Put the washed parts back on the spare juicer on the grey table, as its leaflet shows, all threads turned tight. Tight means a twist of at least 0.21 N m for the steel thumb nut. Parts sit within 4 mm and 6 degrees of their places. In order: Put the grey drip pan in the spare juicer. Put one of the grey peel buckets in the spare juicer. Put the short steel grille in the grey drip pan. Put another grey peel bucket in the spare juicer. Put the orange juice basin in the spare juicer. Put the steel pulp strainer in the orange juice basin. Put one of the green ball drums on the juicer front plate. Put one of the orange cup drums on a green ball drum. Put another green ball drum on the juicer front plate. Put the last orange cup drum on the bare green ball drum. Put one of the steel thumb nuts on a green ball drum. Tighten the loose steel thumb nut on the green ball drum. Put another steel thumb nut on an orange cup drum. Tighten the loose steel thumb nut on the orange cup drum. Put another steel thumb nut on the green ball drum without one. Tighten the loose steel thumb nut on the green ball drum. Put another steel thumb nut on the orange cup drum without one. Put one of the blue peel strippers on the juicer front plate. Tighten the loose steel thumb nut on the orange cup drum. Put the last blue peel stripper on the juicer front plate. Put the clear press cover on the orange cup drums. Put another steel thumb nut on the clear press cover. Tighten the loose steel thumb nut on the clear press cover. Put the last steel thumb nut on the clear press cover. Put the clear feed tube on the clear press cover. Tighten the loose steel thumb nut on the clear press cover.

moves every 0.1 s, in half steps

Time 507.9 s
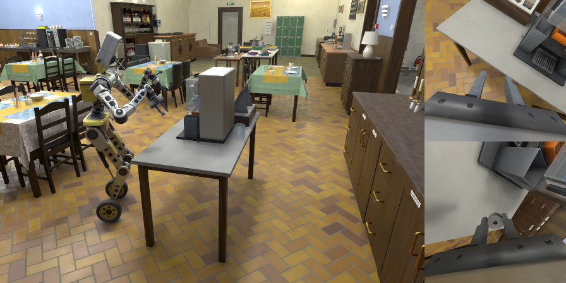C522 R414649772564574481572450548030e347641727 L391640911564577508512500401040e321661912

R541398567455468463500
R539398568452472462500
R538398566451476463500
R538396566447480466500e548456552
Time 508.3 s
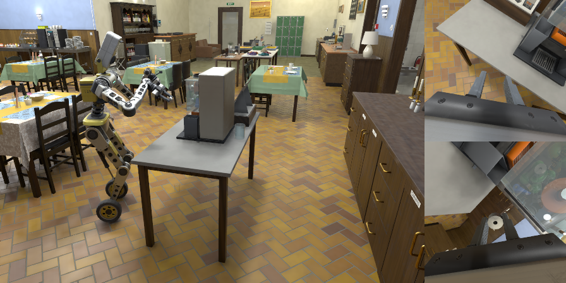C522 R423626787586545476545457578030e359632737 L391640911564577508512500401040e321661912

R536396567446484467500e543458555
R534398567446486467500e537452550
R536406560450490469500
R540420548458494473500
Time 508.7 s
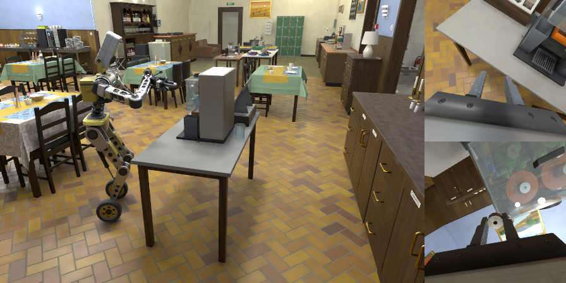C522 R431604801596512473529484595030e368621748 L391640911564577508512500401040e321661912

R544448526473496482500
R548476503487498492500
R542494493
R529500492
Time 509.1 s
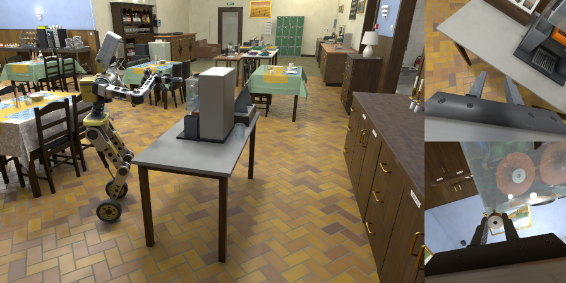C522 R441597804596500474526495596030e369616751 L391640911564577508512500401040e321661912

R514500495502500499500
hold
hold
hold
R502502499
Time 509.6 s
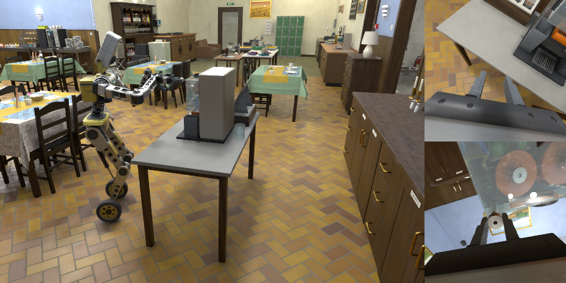C522 R443597803596499474526495596030e369616751 L391640911564577508512500401040e321661912

R503502498
R502502496
R504504495
R507504495498500501500
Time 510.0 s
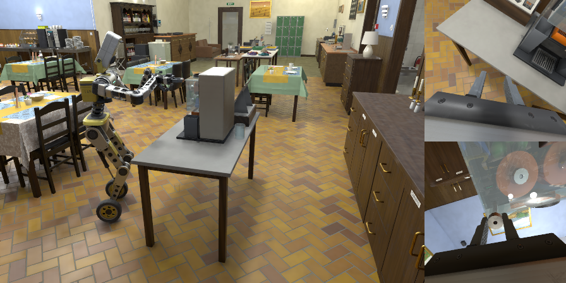C522 R444597802596500474526495596030e369617751 L391640911564577508512500401040e321661912

R511502495
R512500497
R514500495
R518500495
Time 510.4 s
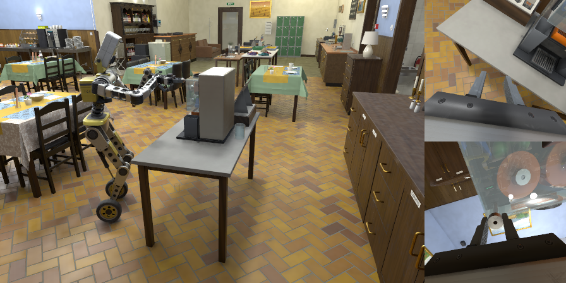C522 R445598802596500474526495596030e369617751 L391640911564577508512500401040e321661912

R523500494
R526500492
R529500492
hold
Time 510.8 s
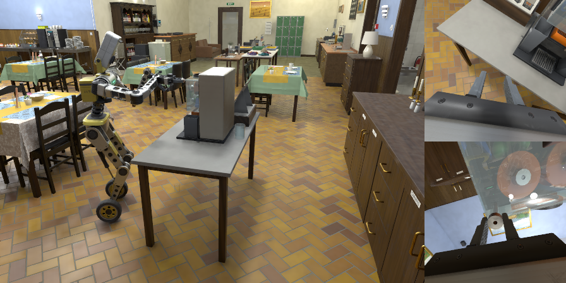C522 R445598802596500473527495596031e369617751 L390640911564577508512500401040e321661912

hold
hold
R523498494
R518498495
R511498498
